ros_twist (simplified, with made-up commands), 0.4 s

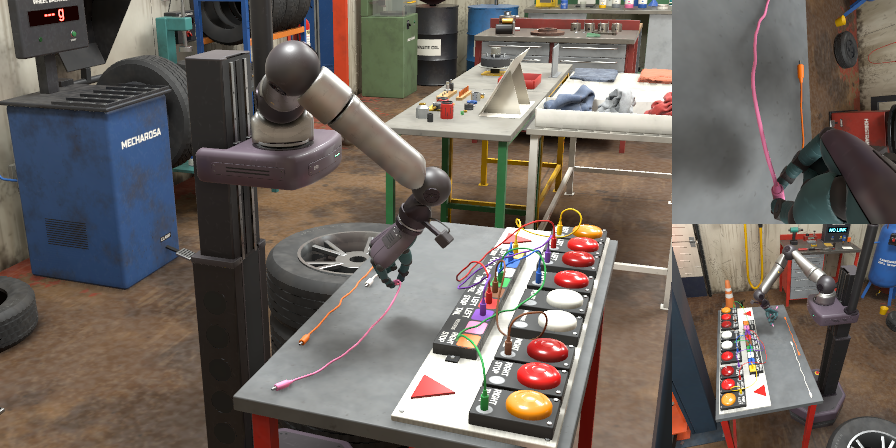R 377 -136 88, -3 51 -86, -75 -58 -32, 1, tips 11 36 124, 16 57 126, 7 45 63, -10 43 56, -22 42 51. Base. Camera 877 -1640 764, -37 87 -33, 92 38 -2

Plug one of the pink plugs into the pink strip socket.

twist: {linear: {x: 0.110, y: -0.046, z: 0.030}, angular: {x: -0.24, y: -0.49, z: 0.48}}
gripper: {position: 0.000}
thumb: {thumb_x: 0.000, thumb_y: 0.000, thumb_z: 0.000}
index: {index_x: 0.000, index_y: 0.000, index_z: 0.000}
middle: {middle_x: 0.000, middle_y: 0.000, middle_z: 0.000}
ring: {ring_x: 0.000, ring_y: 0.000, ring_z: 0.000}
little: {little_x: 0.000, little_y: 0.000, little_z: 0.000}
cmd_vel: {linear: {x: 0.000, y: 0.000}, angular: {z: 0.000}}
